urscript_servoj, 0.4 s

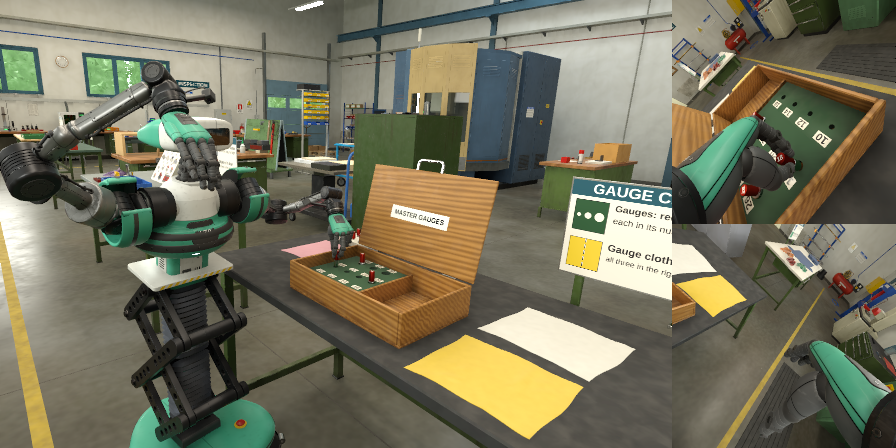R joints 144 52 -88 96 -84 98 -135, 470 -210 441, 0 0 -100, 100 0 0, 96, tips 15 -12 123, 21 106 124, 4 106 125, -13 107 122, -28 104 102. L joints 138 132 -114 134 91 -77 -20, 320 391 108, 0 -4 -100, -89 46 -2, 8, tips 15 -34 124, 23 -54 125, 6 -60 125, -10 -43 56, -22 -42 51. Torso joints 225. Base. Camera 1242 -667 573, -64 73 -25, 75 66 3
servoj([2.5061, 0.9075, -1.5301, 1.6807, -1.4658, 1.7128, -2.3590]) # right
rq_move(0) # right
set_thumb([0.015, -0.012, 0.123]) # right
set_index([0.021, 0.106, 0.124]) # right
set_middle([0.004, 0.106, 0.125]) # right
set_ring([-0.013, 0.107, 0.122]) # right
set_little([-0.028, 0.104, 0.102]) # right
servoj([2.4143, 2.2986, -1.9914, 2.3371, 1.5943, -1.3513, -0.3510]) # left
rq_move(233) # left
set_thumb([0.015, -0.034, 0.124]) # left
set_index([0.023, -0.054, 0.125]) # left
set_middle([0.006, -0.060, 0.125]) # left
set_ring([-0.010, -0.043, 0.056]) # left
set_little([-0.022, -0.042, 0.051]) # left
set_torso([0.225])
set_base([0.000, 0.000, 0.0000])

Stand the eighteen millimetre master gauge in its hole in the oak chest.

servoj([2.4099, 2.3016, -1.9957, 2.3386, 1.5896, -1.3447, -0.3542]) # left
rq_move(255) # left
set_thumb([0.014, -0.045, 0.121]) # left
set_index([0.023, -0.052, 0.124]) # left
set_middle([0.006, -0.050, 0.120]) # left
set_ring([-0.010, -0.043, 0.055]) # left
set_little([-0.021, -0.041, 0.051]) # left
set_base([0.000, 0.000, -0.0001])
